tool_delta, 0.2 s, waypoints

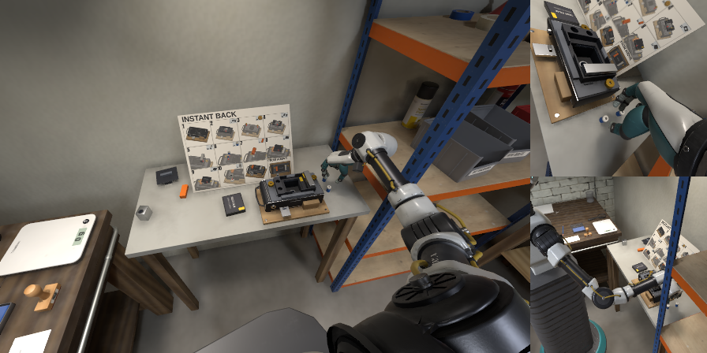R 253 608 580, 0 100 0, -78 0 63, 28, tips 15 25 124, 24 69 125, 6 69 125, -10 40 66, -22 39 59. Base. Head -26 46. Camera 1537, 0 72 69, 100 0 0

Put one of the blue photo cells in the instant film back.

R500500517500500500499t500500500i500500500m500500500r500500500l500500500 B500500500
